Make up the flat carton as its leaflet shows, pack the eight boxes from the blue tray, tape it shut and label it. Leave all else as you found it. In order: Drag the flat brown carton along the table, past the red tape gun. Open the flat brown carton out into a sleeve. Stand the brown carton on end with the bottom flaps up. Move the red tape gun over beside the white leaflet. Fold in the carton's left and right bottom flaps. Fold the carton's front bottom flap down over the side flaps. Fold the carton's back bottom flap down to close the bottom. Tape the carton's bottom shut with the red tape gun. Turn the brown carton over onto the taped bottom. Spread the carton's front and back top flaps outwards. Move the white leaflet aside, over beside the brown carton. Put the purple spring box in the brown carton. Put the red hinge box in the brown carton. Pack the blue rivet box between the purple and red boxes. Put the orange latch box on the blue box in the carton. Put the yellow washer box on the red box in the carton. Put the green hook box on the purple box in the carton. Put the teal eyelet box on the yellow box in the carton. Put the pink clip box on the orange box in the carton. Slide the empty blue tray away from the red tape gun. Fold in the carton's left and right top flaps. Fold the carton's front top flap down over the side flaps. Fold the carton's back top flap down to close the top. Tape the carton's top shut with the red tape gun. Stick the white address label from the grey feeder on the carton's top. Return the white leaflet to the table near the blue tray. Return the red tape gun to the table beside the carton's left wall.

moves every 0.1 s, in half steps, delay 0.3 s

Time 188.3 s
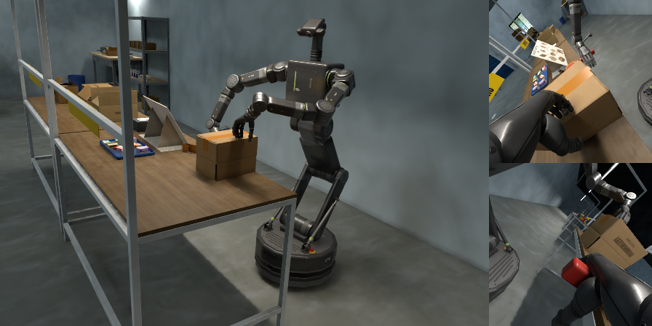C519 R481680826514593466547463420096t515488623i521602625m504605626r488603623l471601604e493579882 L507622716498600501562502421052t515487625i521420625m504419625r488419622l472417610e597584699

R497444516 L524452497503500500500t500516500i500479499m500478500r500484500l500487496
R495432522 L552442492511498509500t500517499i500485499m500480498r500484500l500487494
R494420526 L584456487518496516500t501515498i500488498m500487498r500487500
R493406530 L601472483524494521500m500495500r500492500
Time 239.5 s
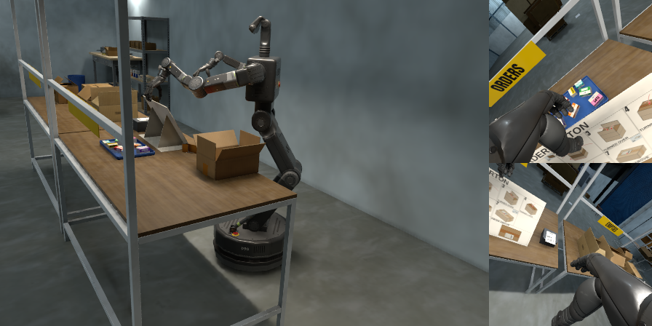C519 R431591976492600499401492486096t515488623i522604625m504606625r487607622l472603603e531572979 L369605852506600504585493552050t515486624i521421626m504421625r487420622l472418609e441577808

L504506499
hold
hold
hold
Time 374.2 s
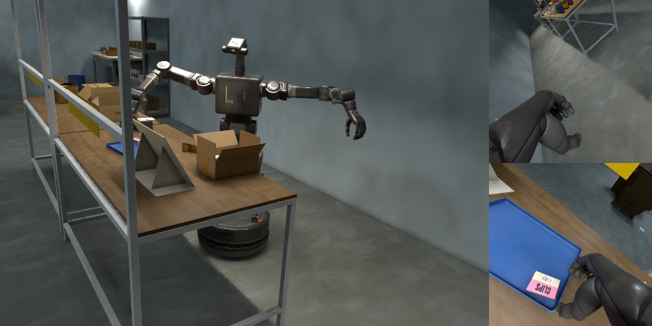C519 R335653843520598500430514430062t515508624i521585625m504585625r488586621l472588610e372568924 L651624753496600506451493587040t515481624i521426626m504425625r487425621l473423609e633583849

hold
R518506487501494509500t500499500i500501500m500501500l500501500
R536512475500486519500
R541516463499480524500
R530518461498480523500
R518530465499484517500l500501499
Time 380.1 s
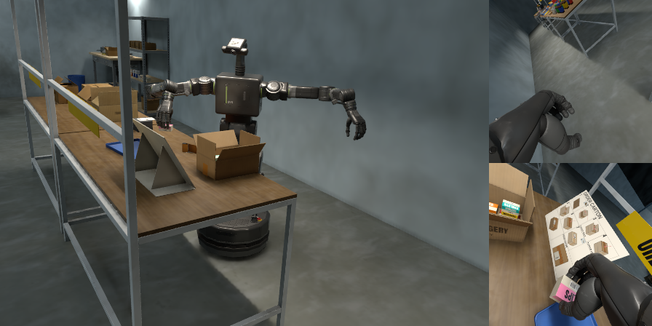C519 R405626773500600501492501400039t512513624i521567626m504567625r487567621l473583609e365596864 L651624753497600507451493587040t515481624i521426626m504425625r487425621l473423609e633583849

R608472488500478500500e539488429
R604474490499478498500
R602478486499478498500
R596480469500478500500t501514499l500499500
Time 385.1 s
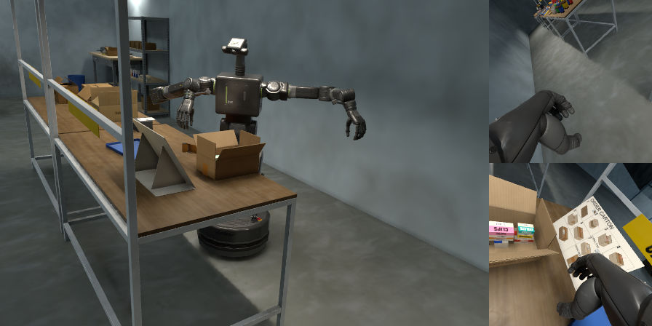C519 R429624768503600504473505404060t515509625i521585626m504584626r487585621l472587609e378597839 L651624753496600507451493587040t515481624i521426626m504425625r487425621l473423609e633583849

R399544534503534501500e469500564
R400544540503532501500
R402544547503532501500
R410546556503532501500
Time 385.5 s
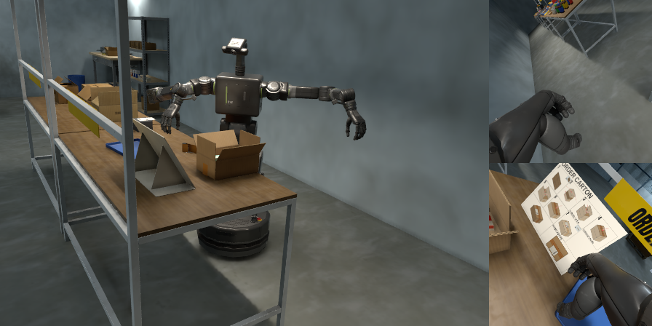C519 R408632772505600505450507414060t515509625i521585626m504584626r487585621l472587609e371599851 L651624753496600507451493587040t515481624i521426626m504425625r487425621l473423609e633583849

R436548572502526499500
R464554586500522500500
R497564586
R520570575
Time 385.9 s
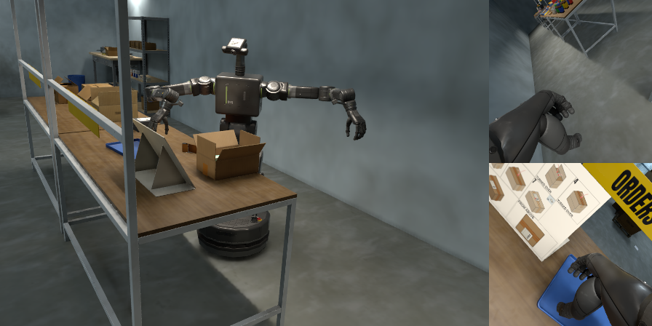C519 R390641782506600506432509427060t515509625i521585626m504584626r487585621l472587609e365599865 L651624753496600507451493587040t515481624i521426626m504425625r487425621l473423609e633583849

R521550546502500499500
hold
hold
R499500498
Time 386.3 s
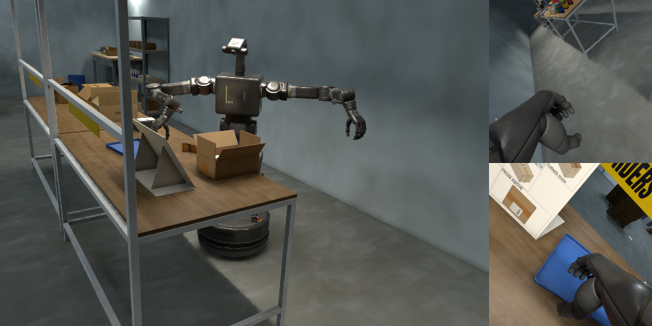C519 R390654798506600505427508432060t515509625i521585626m504584626r487585621l472587609e363598879 L651624753496600506451493587040t515481624i521426626m504425625r487425621l473423609e633583849

hold
hold
hold
R497500502
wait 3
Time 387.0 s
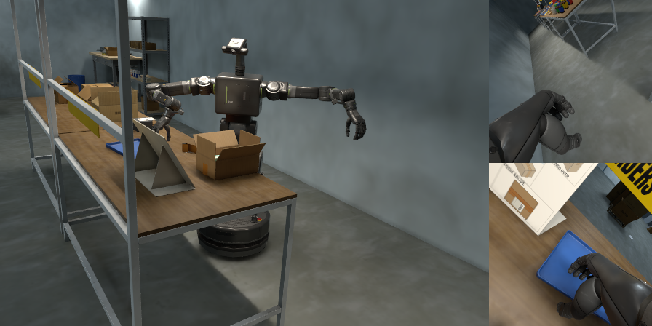C519 R390655799507600506427509432060t515509625i521585626m504584626r487585621l472587609e363598880 L651624753496600506451493587040t515481624i521426626m504425625r487425621l473423609e633583849

R492516486t500502500i500498500m500497500r500497500l500497500
R484532470500502500500t500508500i500492500m500491500r500492500l500492500
R480542463t500511500i500489500m500488500r500488500l500488500
R483538468t500511500i500489500m500494500r500495500l500496500
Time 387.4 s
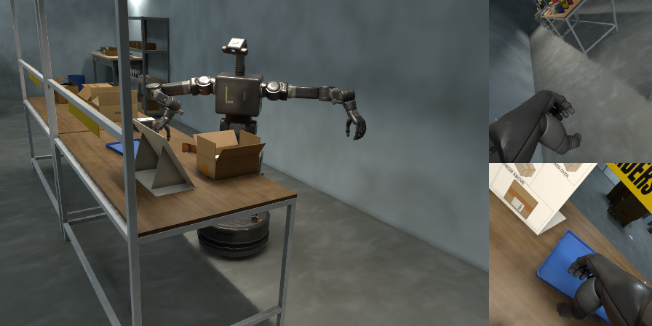C519 R390655799507600506427509432060t515509625i521585626m504584626r487585621l472587609e362598881 L651624753496600506451493587040t515481624i521426626m504425625r487425621l473423609e633583849

R495532491t500503500i500494500m500495500r500495500l500495500
R509528518t500503500r500497500
R518528536t500502499i500497499m500497499e498496515
R519526538t500508499i500495499m500497499e498494515
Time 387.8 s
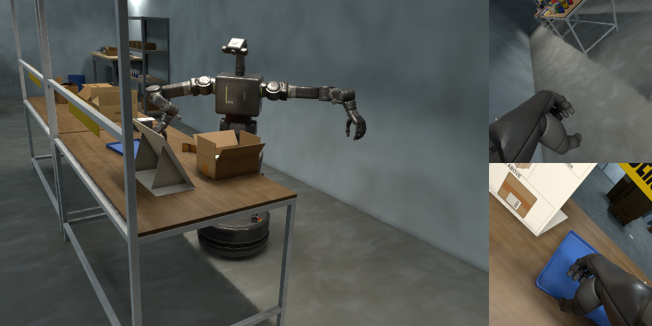C519 R387663793507600506426509433040t515519625i521574626m504574626r487575622l472576609e364602876 L651624753496600507451493587040t515481624i521426626m504425625r487425621l473423609e633583849

R513516525t500501500i499500500m501500500
Ri500502500m500501500
hold
hold
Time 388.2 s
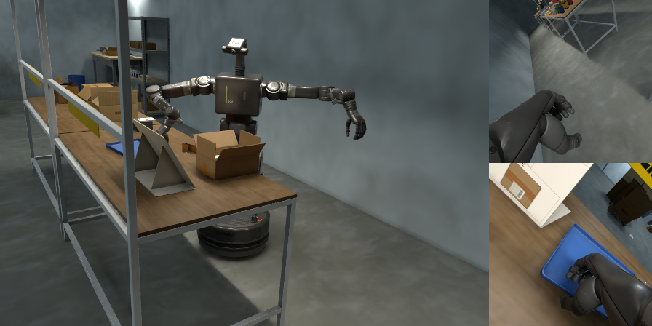C519 R390668798506600506426509433032t515523624i521569625m504571625r487572622l472574609e363602878 L651624753496600506451493587040t515481624i521426626m504425625r487425621l473423609e633583849

Ri500502501
Rt500505500i500497501m500496501r500495500l500495500
Rm500496500
Rt500505500i500495500m500495500r500495500l500495500
Rt500504500i500494500m500494500r500495500l500495500
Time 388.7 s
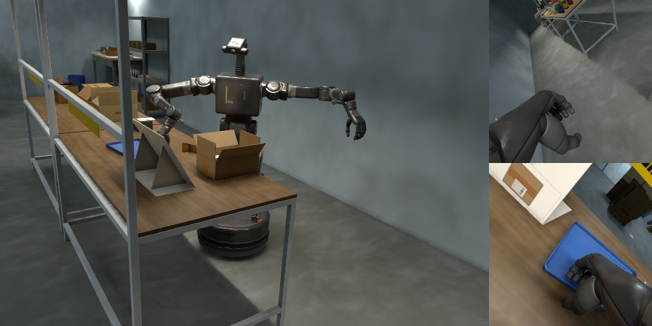C519 R390669799506600506426509433033t515523624i521570625m504572625r487572622l472574609e363602879 L651624753496600506451493587040t515481624i521426626m504425625r487425621l473423609e633583849

Rt500504500i500494500r500495500l500495500
Rt500504500i500494500m500495500r500495500l500495500
Rt500504500i500494500m500494500r500495500l500495500
Rt500504500i500494500m500494500r500495500l500495500
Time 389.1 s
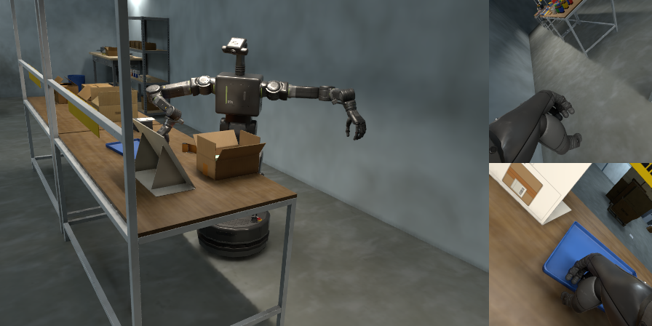C519 R390669799506600506426508433021t515529624i521565626m504565625r487565622l472567609e363602879 L651624753496600506451493587040t515481624i521426626m504425625r487425621l473423609e633583849

Rt500504500i500494500m500495500r500495500l500494500
Rt500505500i500493500m500494500r500495500l500494500
Rt500505500i500494500m500494500r500495500l500494500
Rt500505500m500494500r500495500l500495500
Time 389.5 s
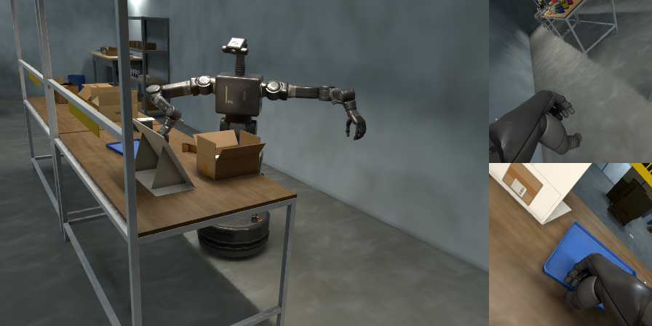C519 R390669799507600506426509433009t515534624i521557626m504558626r487558622l472560609e363602879 L651624753496600506451493587040t515481624i521426626m504425625r487425621l473423609e633583849

Rt500502500i500497499m500499499r500496500
Rt500506498i500495498m500499499r500494500l501495500
Rt501511496i499493497m501498498r500498499
Rt501515494i499492497m501496498r501497499
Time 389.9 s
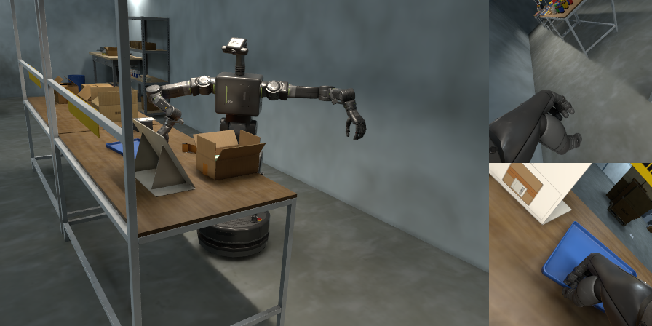C519 R390669799507600506426509433001t515537625i521552626m504552626r487553622l472553609e363602879 L651624753496600506451493587040t515481624i521426626m504425625r487425621l473423609e633583849

Rr501497499
R493500497r501497499
R471500487500504500500t501513495i499492497
R448498476500510500500
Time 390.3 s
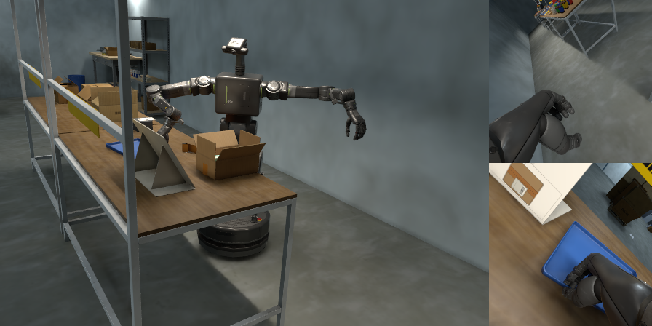C519 R390669799507600506427509433000t515538624i521551626m504552625r487551622l473549610e363602879 L651624753496600506451493587040t515481624i521426626m504425625r487425621l473423609e633583849

R437498478500512500500m500498499
R443500488500512500500
R452500506500512500500
R461498517500512500500
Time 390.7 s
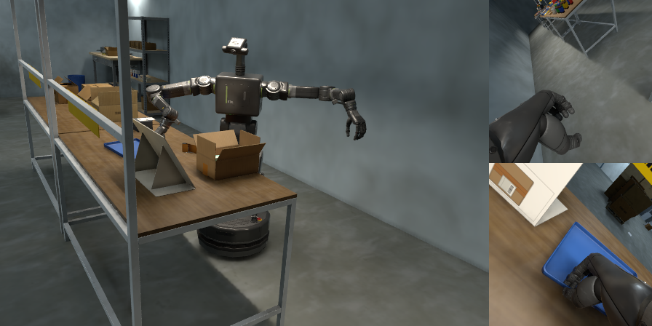C519 R384669796507600506424509436000t515537624i521551626m505551625r488551622l473549609e363602879 L651624753496600506451493587040t515481624i521426626m504425625r487425621l473423609e633583849

R469498526500510500500
R473498528498510501500
R483500522
R494500509500504500500t502514495i500494498
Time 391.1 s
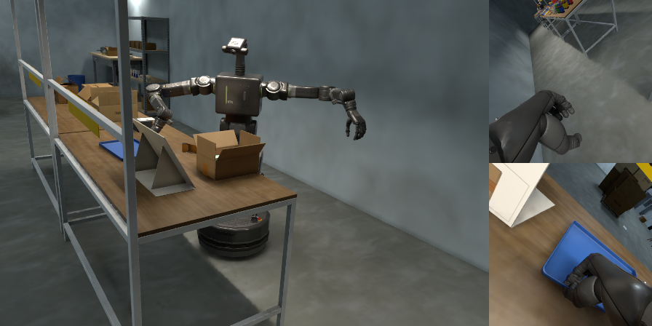C519 R375669798507600506419509442000t515537624i521550625m504552625r488551622l473549609e363600881 L651624753496600506451493587040t515481624i521426626m504425625r487425621l473423609e633583849

hold
hold
hold
hold
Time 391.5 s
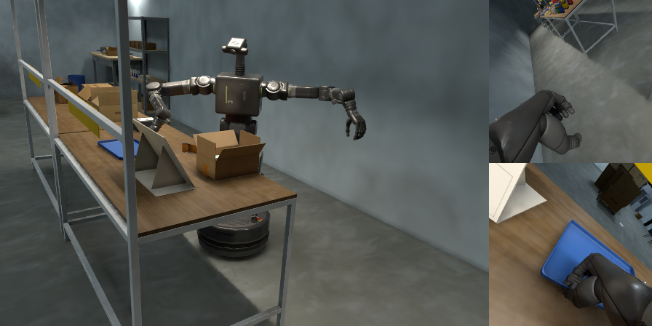C519 R373669801507600505417508445000t515537624i521550625m504552625r487552622l473549610e362598885 L651624753496600506451493587040t515481624i521426626m504425625r487425621l473423609e633583849

Rt502511497i499496499m500498500
Rt501504499i500499500m500499500r500499500
Rt500499500i500501500m500501500r500501500l500501500
R498500501r500502500l500502500
Rt500498500i500502500m500502500r500502500l500503500
Rt500498500i500503500m500503500r500503500l500503500
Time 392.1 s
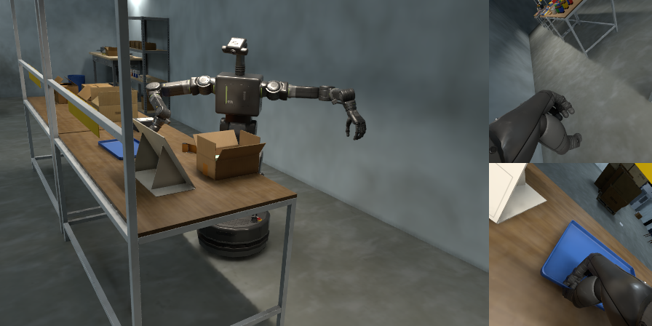C519 R373669801507600505417509445000t515536625i521550626m504552625r487552623l473549610e362598884 L651624753496600506451493587040t515481624i521426626m504425625r487425621l473423609e633583849

Rt500495500i500508500m500507500r500507500l499507500
Rt500490500i500517501m500512500r501510499l500517500
Rt500489499i500517500m500513500r500514499l500514500
Rt500494499i500515499r500509499
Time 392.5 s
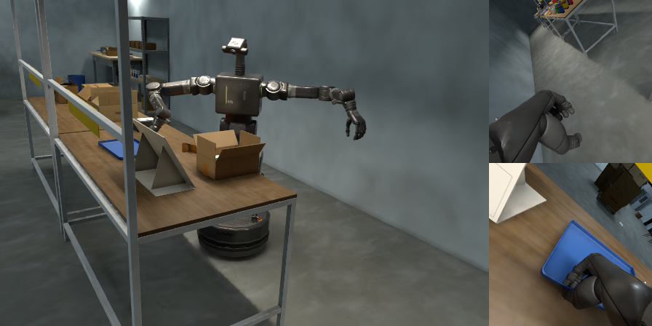C519 R373669801507600505417509445005t515534625i521553626m504555625r487555623l473552609e362598884 L651624753496600506451493587040t515481624i521426626m504425625r487425621l473423609e633583849

Rt500498500i499511499m500505500r500506500l500507500
Ri499507499r500502500
Ri499504500
hold
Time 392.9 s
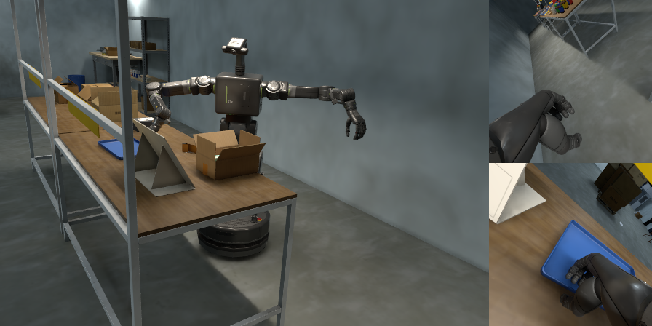C519 R373669801507600505417509445030t515524624i521570625m504568625r488568621l473567609e362598884 L651624753496600506451493587040t515481624i521426626m504425625r487425621l473423609e633583849

Ri500500501
Ri500499501
Ri501498501
Ri501498501
R494486494t500493500i501505500m500507500r500507500l500507500 Lt500506500i500495500m500495500r500494500l500496500
R487460482t500488500i500513500m500513500r500513500l500512500 Li500494500m500494500
R480428475t500484500i500516500m500517500r500517500l500514500 Ll500496500
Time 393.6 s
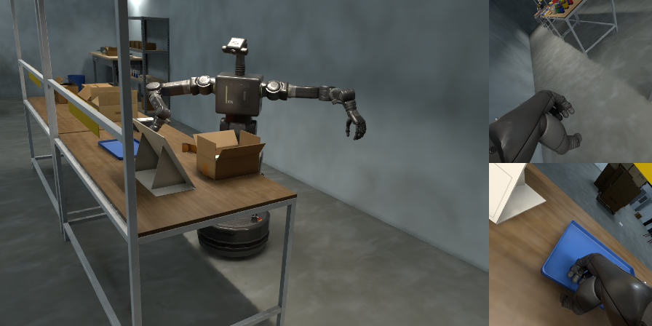C519 R373669801507600505417508445032t515524624i520573625m504569625r488570622l473572610e362598884 L651624753496600506451493587040t515481624i521426626m504425625r487425621l473423609e633583849

R481406474t500488500i500510500 Ll500497500
R493398474500496500500
R511402468498488501500l500503499
R530418458497478502500
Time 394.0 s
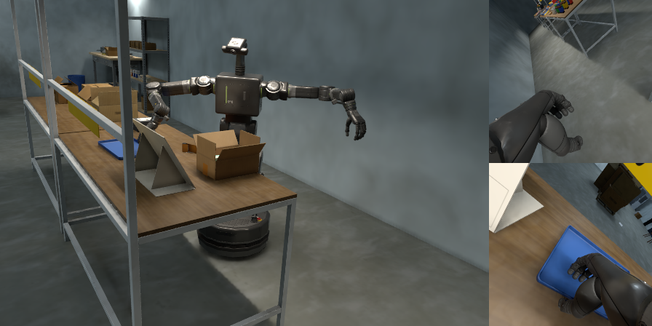C519 R370662798507600505417509445054t515513625i521584626m504581625r488582622l473584610e362597884 L651624753496600506451493587050t514486624i521421626m504420625r487420621l473419609e633583849

R547436447494470501500e504498460
R557450444494464501500
R562456448494464501500
R562456448494464501500
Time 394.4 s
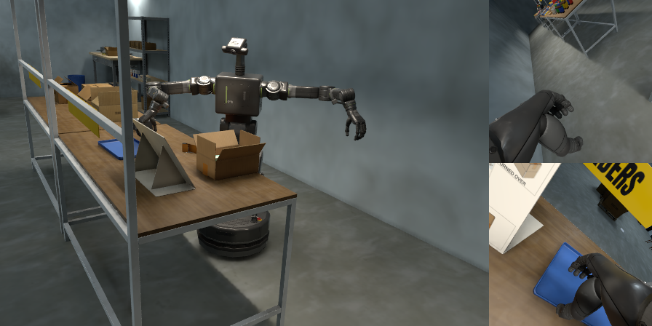C519 R372643792506600504421507439066t515506625i521588625m504587625r488588622l473589609e362595880 L651624753496600506451493587052t515486624i521420626m504419625r487419621l473417609e633583849

R561456446494464501500
R555456440494462501500
R551458434492462503500
R547456428492462503500
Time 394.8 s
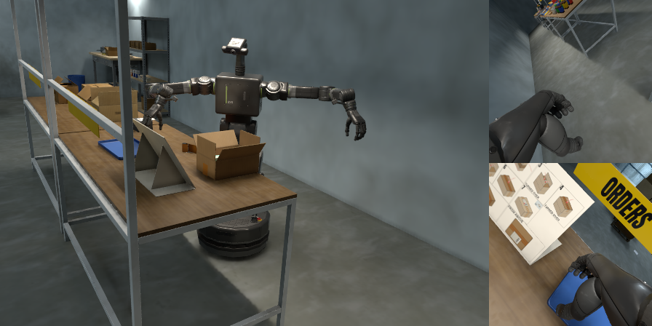C519 R384633781504600501439504421066t515506625i521588625m504587625r488588622l472590609e364596871 L651624753496600507451493587052t515486624i521420626m504419625r487419621l473417609e633583849

R547458428494464501500
R547456428494464501500e527490437
R547456428492464503500e528486438
R546456429492464503500
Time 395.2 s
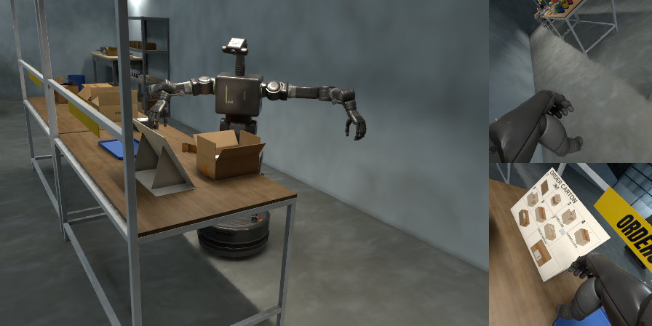C519 R395625767502600498461499408066t515506625i521588625m504587625r488588622l472590609e367596859 L651624753496600507451493587052t515486624i521420626m504419625r487419621l473417609e633583849

R546456429492464503500
R546454429492464503500
R547456428492462503500
R546456429492464503500
